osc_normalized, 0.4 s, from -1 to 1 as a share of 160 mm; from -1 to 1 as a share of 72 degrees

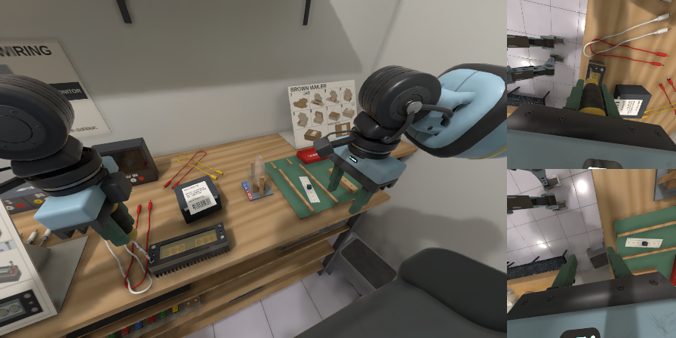R 354 -302 191, 0 0 -100, 100 -1 0, 55. L 433 128 195, -1 -1 -100, 100 -4 -1, 29. Base. Head -21 39. Camera 194 -31 471, 72 -28 -63, -36 -93 0

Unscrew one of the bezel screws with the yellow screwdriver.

[0.000, 0.000, 0.000, 0.000, 0.000, 0.000, -0.01, -0.006, 0.004, 0.001, -0.001, 0.002, 0.711, 1.00, 0.000, 0.000, 0.000, 0.000, 0.000]
